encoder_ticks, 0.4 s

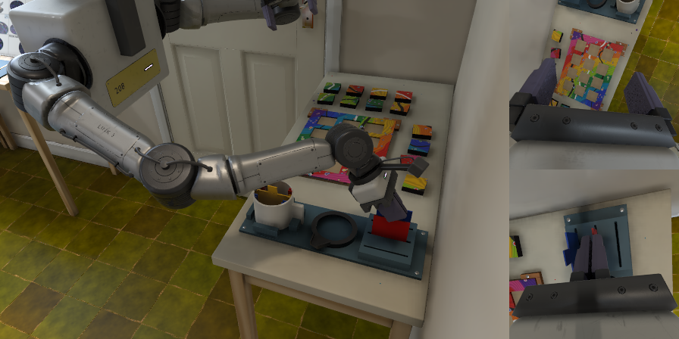R joints 71 15 -64 56 -138 67 38, 777 -139 104, 58 0 -81, 1 -100 0, 2. L joints 74 46 -38 124 -92 90 -13, 460 163 365, 41 -54 -74, -91 -20 -36, 94. Torso joints 252. Base. Camera 803 -767 697, -36 70 -62, 91 40 -8
2856,2217,1325,2681,473,2811,2478,2,2894,2573,1615,3459,1004,3069,1904,94,252,0,0,2048

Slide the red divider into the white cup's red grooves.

2908,2248,1340,2773,502,2912,2498,0,2894,2573,1615,3460,1005,3069,1906,94,252,0,0,2048
